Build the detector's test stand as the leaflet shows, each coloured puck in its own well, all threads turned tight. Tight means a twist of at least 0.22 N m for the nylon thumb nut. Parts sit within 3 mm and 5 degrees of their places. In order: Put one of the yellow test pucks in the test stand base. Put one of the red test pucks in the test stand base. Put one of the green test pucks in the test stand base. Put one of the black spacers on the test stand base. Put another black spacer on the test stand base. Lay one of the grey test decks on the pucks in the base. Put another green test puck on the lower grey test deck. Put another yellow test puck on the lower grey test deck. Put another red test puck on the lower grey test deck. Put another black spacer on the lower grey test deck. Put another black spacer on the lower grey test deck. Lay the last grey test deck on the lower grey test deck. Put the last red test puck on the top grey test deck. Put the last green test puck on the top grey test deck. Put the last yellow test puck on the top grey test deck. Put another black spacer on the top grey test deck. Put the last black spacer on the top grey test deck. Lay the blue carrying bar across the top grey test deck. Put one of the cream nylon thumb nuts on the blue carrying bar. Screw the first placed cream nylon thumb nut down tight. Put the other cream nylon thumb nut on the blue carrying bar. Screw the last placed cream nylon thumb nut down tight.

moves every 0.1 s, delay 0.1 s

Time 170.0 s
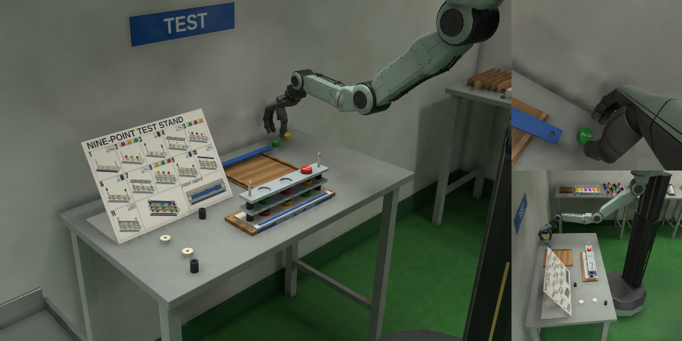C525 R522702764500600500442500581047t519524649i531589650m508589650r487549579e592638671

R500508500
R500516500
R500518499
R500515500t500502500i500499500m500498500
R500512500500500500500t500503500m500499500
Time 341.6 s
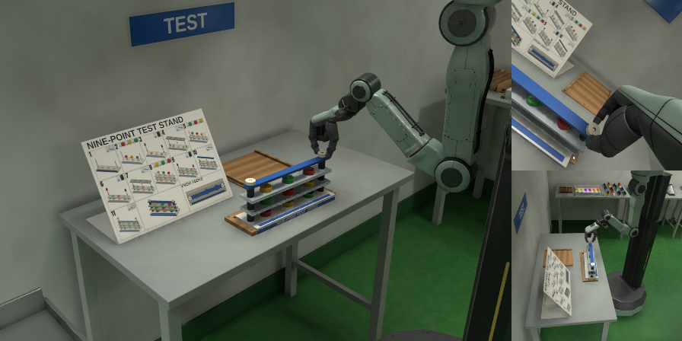C525 R555678660499600500431500572015t520533649i521580650m508554584r487551575e640669605

Rt488501500i511499500
Rt483506500i515494500
Rt485509499i514492499
Rt493510499i507491499
Rt503511499i499490499
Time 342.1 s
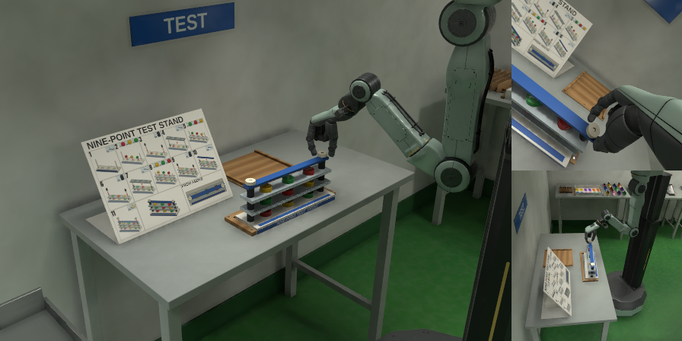C525 R555678660499600500431500572006t501539649i539574650m508554584r487551575e640669605

Rt509511499i494489498
Rt511507500i494492498
hold
Rt510505500i495493498
Rt510505499i494494497
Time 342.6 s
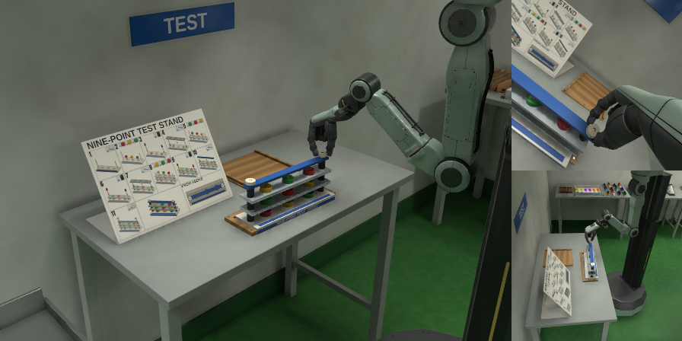C525 R555678660499600500431500572001t505543649i536571650m508554584r487551575e640669605

Rt512505498i493494497
Rt513506498i493493497
Rt513507497i492492497
Rt513509497i493492497
Rt512511497i495491497
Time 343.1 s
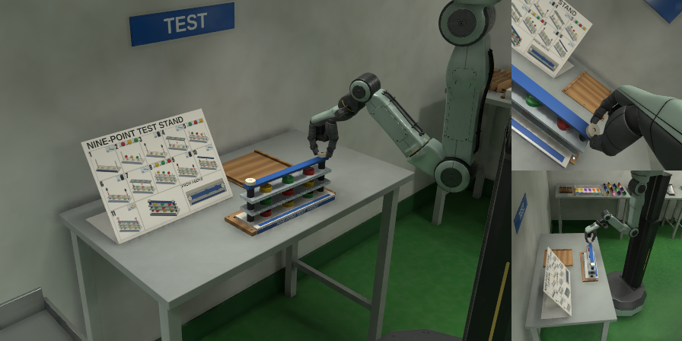C525 R555678660499600500431500572010t513536649i526576650m508554584r487551575e640669605

Rt505500500i496501500
Rt503498500i498503500
Rt502496500i499505500
Rt499497500i502504500
Rt492499500i509501500
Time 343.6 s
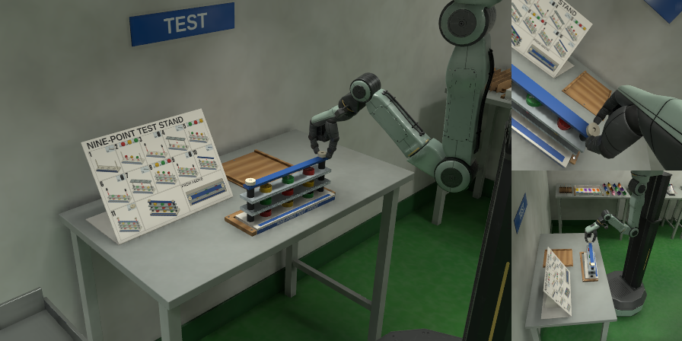C525 R555678660499600500431500572017t520532649i521581650m508554584r487551575e640669605

Rt485504500i515496500
Rt484509500i516492500
Rt489510499i509491499
Rt498510499i501491499
Rt506511499i495489498
